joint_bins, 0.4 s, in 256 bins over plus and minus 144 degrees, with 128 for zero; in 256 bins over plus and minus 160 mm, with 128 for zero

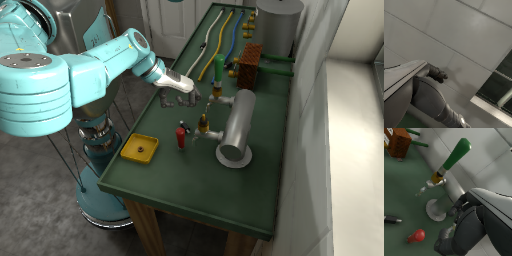R joints 117 59 -124 144 45 -69 92, 392 -207 198, -1 0 -100, 100 6 -1, 18, tips 17 23 106, 17 70 108, 6 44 74. L joints 77 7 -28 123 30 -102 108, 486 -3 551, 36 -86 -35, -92 -38 -1, 96, tips 15 12 123, 21 -106 124, 4 -106 125. Torso joints 336. Base. Camera 453 -746 704, -4 68 -74, 100 4 -2

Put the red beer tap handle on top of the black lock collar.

123 134 125 120 134 153 87 49 128 128 128 128 128 128 128 128 128 128 128 128 128 128 128 128 255 128 128 128 128 128 128 128 128 128 127 128 128 128
